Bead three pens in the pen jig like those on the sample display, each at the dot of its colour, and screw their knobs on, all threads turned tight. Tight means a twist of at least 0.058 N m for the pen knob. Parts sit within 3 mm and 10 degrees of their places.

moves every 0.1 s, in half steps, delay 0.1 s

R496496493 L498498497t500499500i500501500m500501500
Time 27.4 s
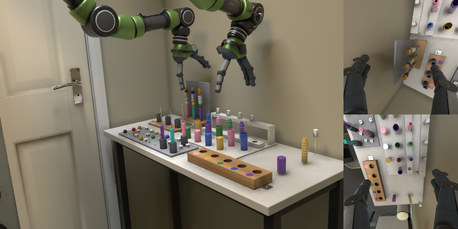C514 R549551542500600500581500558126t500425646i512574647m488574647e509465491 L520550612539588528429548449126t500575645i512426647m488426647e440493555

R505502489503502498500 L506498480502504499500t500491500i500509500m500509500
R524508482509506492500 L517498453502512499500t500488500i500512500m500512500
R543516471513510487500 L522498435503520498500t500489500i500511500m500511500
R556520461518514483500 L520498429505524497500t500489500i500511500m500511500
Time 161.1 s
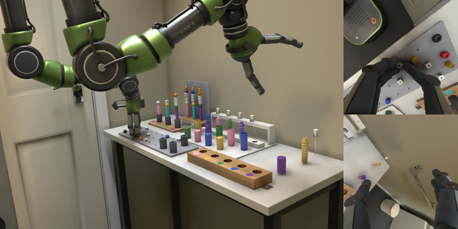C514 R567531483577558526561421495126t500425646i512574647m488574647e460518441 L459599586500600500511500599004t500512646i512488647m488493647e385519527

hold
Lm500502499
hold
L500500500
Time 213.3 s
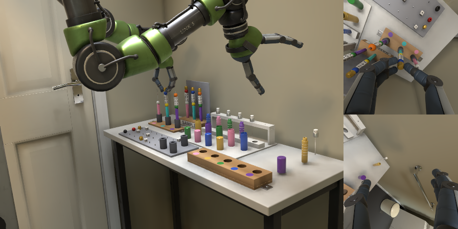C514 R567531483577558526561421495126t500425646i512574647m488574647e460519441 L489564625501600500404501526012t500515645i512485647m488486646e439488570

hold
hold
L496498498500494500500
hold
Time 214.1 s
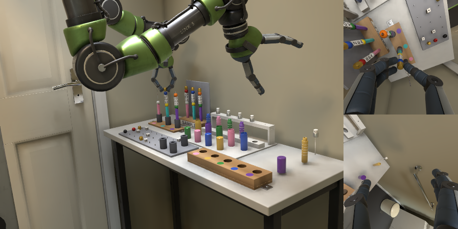C514 R567531483577558526561421495126t500425646i512574647m488574647e460519441 L488563625500600500400500491012t500515645i512486647m488486646e441483574

L497496495500506500500t500495500i500505500
L496496498500512500500t500501500i500501500m500505500
L499498498500532500500t500501500i500500499m500505500
L498498501500558500500m500505500
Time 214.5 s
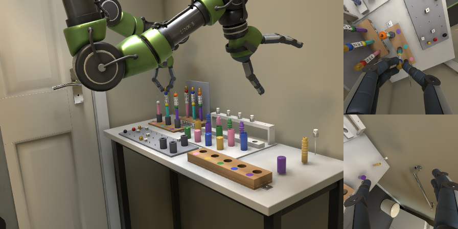C514 R567531483577558526561421495126t500425646i512574647m488574647e460519441 L488563624500600500400500498006t500513646i512488647m488492647e440484572

L499498503500592500500t500496499i500503499m500501499
L499498503502618499500t500493497i500506498m500502498
L498498501502634499500t500492497i500507498m500503498
L498498501502640499500t500492497i500507498
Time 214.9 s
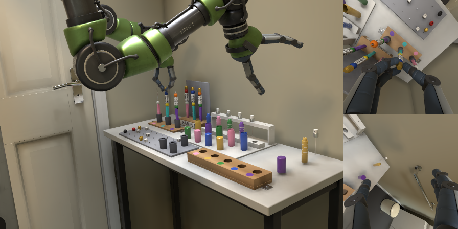C514 R567531483577558526561421495126t500425646i512574647m488574647e460519441 L489563625501600499416501554002t500510645i512489647m488494646e434495565

L498498501503640501500i500507497m500504498
L500498500503640501500t500493497i500508497
L500498500503640501500
L500498500502642499500
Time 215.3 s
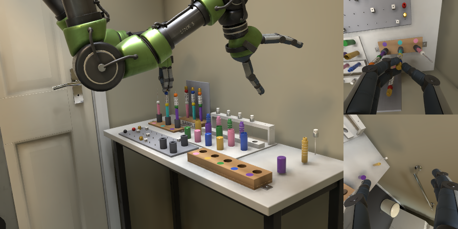C514 R567531483577558526561421495126t500425646i512574647m488574647e460519441 L489563625500600499479501598000t500510645i512490646m488495645e424505557

L500498500502642499500
L500498500503634498500
L500496500503596498500
L498496501503554498500
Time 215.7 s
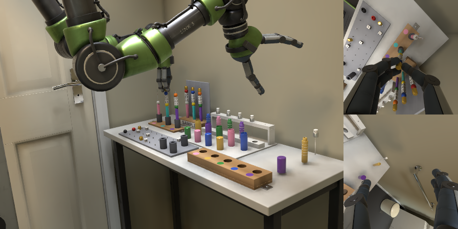C514 R567531483577558526561421495126t500425646i512574647m488574647e460519441 L490563625499600499545501589000t500509645i512490646m488495645e417509554

Lt500495498i500507498m500502499
Lt500496499i500506498m500501500
hold
hold
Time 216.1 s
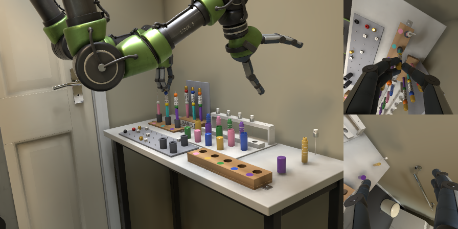C514 R567531483577558526561421495126t500425646i512574647m488574647e460519441 L490563625500600500558500582001t500510645i512490647m488494646e414510554

L496500498500480500500t500498499i500503499
L494500499498456501500t500500499i500501500m500500499
L494500499498418501500t500501500i500498500m500499500
L496498501498386501500t500502500i500497500m500497500
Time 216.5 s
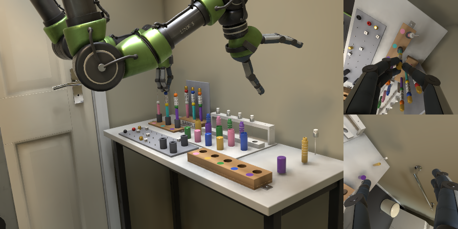C514 R567531483577558526561421495126t500425646i512574647m488574647e460519441 L489563625500600499541501591003t500511645i512489647m488494645e416509554

L497498499500364500500t500503500i500496500m500496500
L497498499503354501500
L497496499503352501500i500497500m500497500
L497496499503350501500t500501500i500499500m500496501
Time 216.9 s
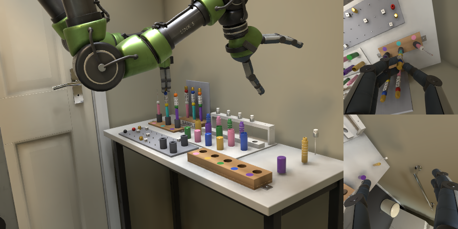C514 R567531483577558526561421495126t500425646i512574647m488574647e460519441 L489564625500600499465501594009t500514645i512485647m488490645e425504558

L496496498501350502500t500501500i500501500
L496496498501352502500t500501500i500501500m500497501
L495496496499352503500
L495496496499360503500
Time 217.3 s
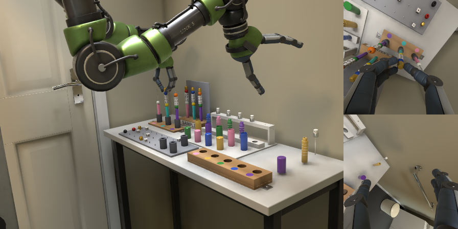C514 R567531483577558526561421495126t500425646i512574647m488574647e460519441 L489564625501600500407501536012t500515645i512485647m488487646e437492567

L493494497499398503500m500499500
L493494497499442503500
hold
hold
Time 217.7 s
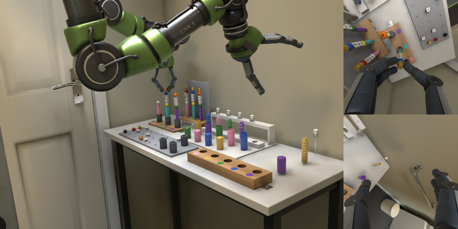C514 R567531483577558526561421495126t500425646i512574647m488574647e460519441 L489563625499600500400499492012t500515645i512485647m488486646e442482574

hold
hold
L497498495501502497500t500496500i500506500m500505500
L496498493501504497500
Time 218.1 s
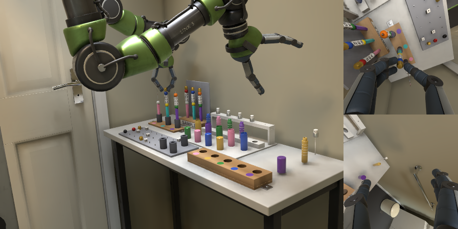C514 R567531483577558526561421495126t500425646i512574647m488574647e460519441 L489563625500600500400500492012t500515645i512485647m488486646e442482574

L496498493500506500500t500496500
L497498495500512500500t500501500i500501499m500505500
L497498499500532500500m500505500
L498500501500558500500m500505500
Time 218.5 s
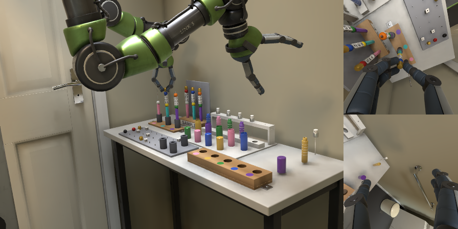C514 R567531483577558526561421495126t500425646i512574647m488574647e460519441 L488563624500600500400500498006t500514646i512488647m488492647e440485572

L501498504502592499500t500496499i500504499m500501499
L501498504502618499500t500493498i500505499m500501499
L499498503502634499500i500505499
L497498502501638502500t500494498i500506498m500502499
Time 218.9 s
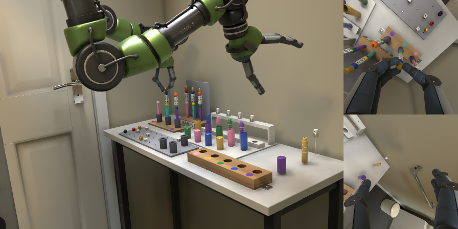C514 R567531483577558526561421495126t500425646i512574647m488574647e460519441 L489563625501600499416501554002t500511645i512489647m488494646e434495565

L498498501503640501500i500507498
L498498501503642501500t500494497i500508497m500503498
L500498500502642499500t500493497m500504498
L500498500502642499500
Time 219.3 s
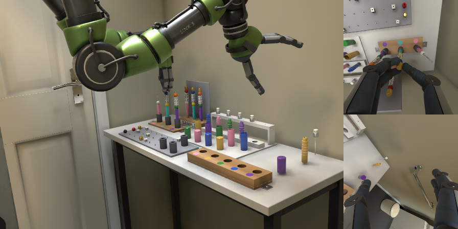C514 R567531483577558526561421495126t500425646i512574647m488574647e460519441 L489563625500600499479501598001t500510644i512490647m488495645e423505557

L500498500502640499500i500508497
L500498500503634498500
L501496502503596498500
L499496503503554498500
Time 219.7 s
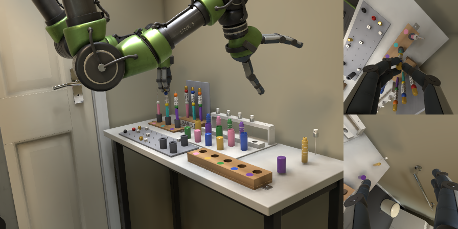C514 R567531483577558526561421495126t500425646i512574647m488574647e460519441 L490563625499600499545501589000t500510644i512490647m488495645e417509554

hold
L497498499
hold
hold
L496498498500480500500t500497499i500504499m500502500
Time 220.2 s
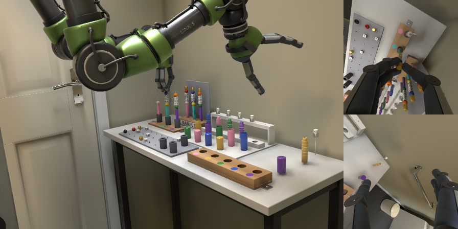C514 R567531483577558526561421495126t500425646i512574647m488574647e460519441 L490563625500600500558500582000t500510644i512490647m488495645e414510554

L494498499500456500500t500499500i500501500m500501500
L494498499498418501500t500502500i500498500m500498500
L496498501498386501500t500503500i500497500m500497500
L497498499500364500500t500503500i500497500m500496500
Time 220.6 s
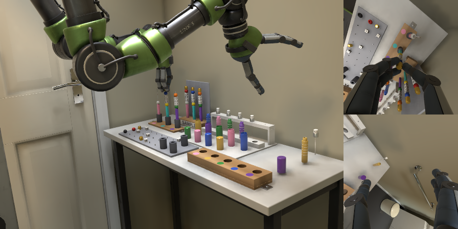C514 R567531483577558526561421495126t500425646i512574647m488574647e460519441 L489563625500600499533501594003t500512645i512489647m488494646e417509554

L497498499503354501500i500497500
L497498499503352501500
L497496499503352501500m500496500
L496496498501352502500m500496500
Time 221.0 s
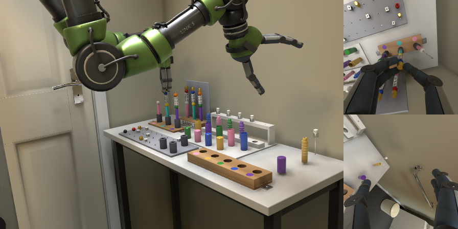C514 R567531483577558526561421495126t500425646i512574647m488574647e460519441 L489564625500600499465501594009t500514645i512486647m488491646e425504558

L495496496501350502500t500501500m500496500
L495496496498350501500
L492496496499358503500
L492494496499398503500
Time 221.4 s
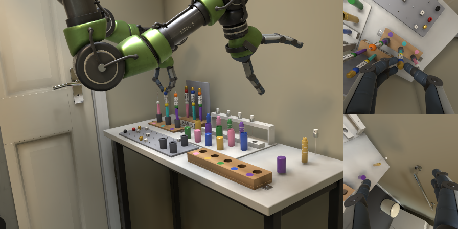C514 R567531483577558526561421495126t500425646i512574647m488574647e460519441 L489564625501600500404501526012t500515645i512486647m488487646e439488570

L492494496499444503500
hold
hold
hold
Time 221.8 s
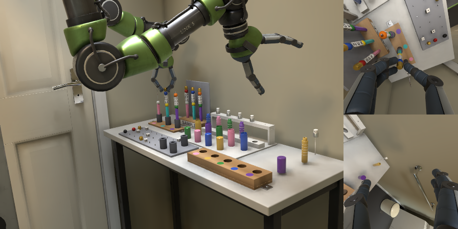C514 R567531483577558526561421495126t500425646i512574647m488574647e460519441 L488563624500600500400500492012t500515645i512486647m488486646e441483573

hold
Lt500496500i500506499m500503500
L498498497500504500500
L498498497500506500500i500506500m500503501
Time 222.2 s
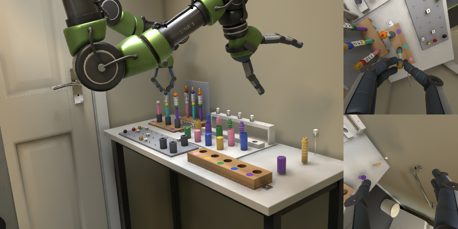C514 R567531483577558526561421495126t500425646i512574647m488574647e460519441 L488563624500600500400500492009t500514645i512488647m488487646e441483573

L498498497500510500500t500501500i500501500m500504501
L499498498502532499500m500504500
L498498501502558499500i500500499m500505500
L499500503502592499500t500499499i500502499m500501499
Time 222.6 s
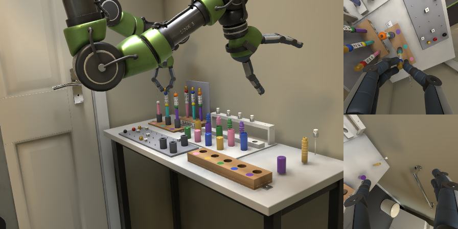C514 R567531483577558526561421495126t500425646i512574647m488574647e460519441 L489563624500600500400500502007t500514645i512489647m488491647e440486571

L499498503500616500500t500495499i500505499m500502499
L499498503500634500500t500493498i500507498m500503498
L498498501500640500500t500493497m500504498
L498498501502642499500t500493497i500507497m500504498
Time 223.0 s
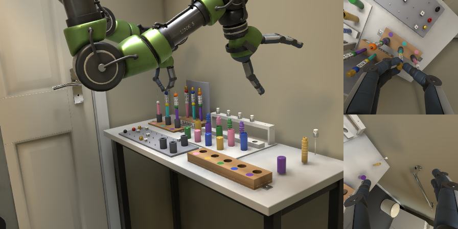C514 R567531483577558526561421495126t500425646i512574647m488574647e460519441 L489563625501600499421501561003t500512645i512491647m488493646e432498562

L498498501503642501500m500504498
L500498500503640501500m500504498
L500498500503640501500
L500498500502640499500
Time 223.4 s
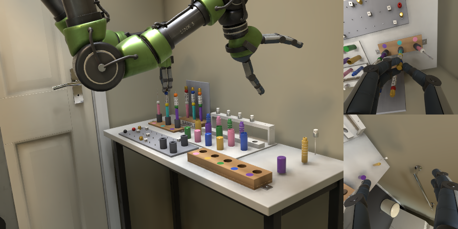C514 R567531483577558526561421495126t500425646i512574647m488574647e460519441 L489563625500600499489501599001t500511644i512491646m488494645e421506556

L500498500502634496500
L500496500502598496500
L498496501
L498496501502520499500
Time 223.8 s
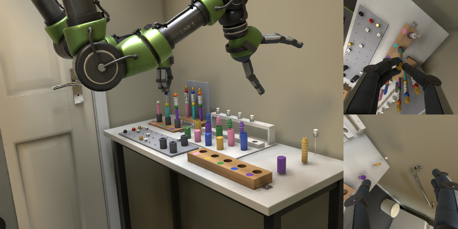C514 R567531483577558526561421495126t500425646i512574647m488574647e460519441 L490563625500600499554501584001t500511644i512491646m488494645e415510554

hold
hold
hold
L497498499500480500500t500497499i500503499m500502500
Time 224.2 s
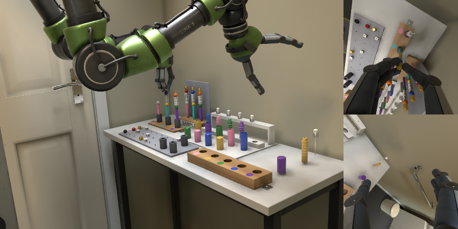C514 R567531483577558526561421495126t500425646i512574647m488574647e460519441 L490563625500600500558500582001t500511644i512491646m488494645e414510554

L496498501500456500500t500501500i500501500m500501500
L494498499500418500500t500502500i500498500m500499500
L494498499500386500500t500503500i500497500m500497500
L497498499500364500500
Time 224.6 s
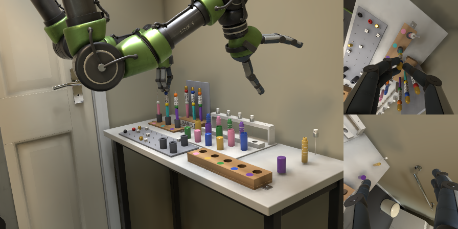C514 R567531483577558526561421495126t500425646i512574647m488574647e460519441 L489563625500600499533501594004t500513645i512490647m488493646e417509554

L497498499501354502500
L497496499501352502500i500499500
L497496499501352502500i500497500m500496500
L496496498501352502500
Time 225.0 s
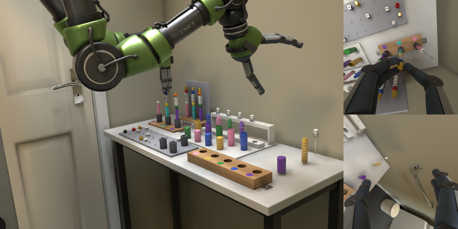C514 R567531483577558526561421495126t500425646i512574647m488574647e460519441 L489563625501600499455501589008t500515645i512488647m488491646e428501560

L496496498501350502500t500500501i500498500m500496501
L495496496501350502500t500501501
L493496497499358503500m500498501
L492496496499398503500
